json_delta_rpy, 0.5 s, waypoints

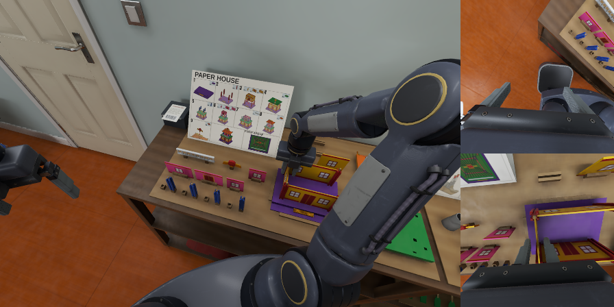R 377 -335 126, 0 0 -100, -55 -84 0, 26. L 324 278 362, 0 0 -100, 0 -100 0, 110. Base. Camera 45 -22 726, 60 -18 -78, -29 -96 0

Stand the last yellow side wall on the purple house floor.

{"right": {"position": {"x": 2.8, "y": -27.8, "z": 73.0}, "rotation": {"roll": 0.0, "pitch": -0.1, "yaw": 11.4}}, "left": {"position": {"x": -0.2, "y": 0.0, "z": 0.0}, "rotation": {"roll": 0.0, "pitch": -0.1, "yaw": 0.0}}}
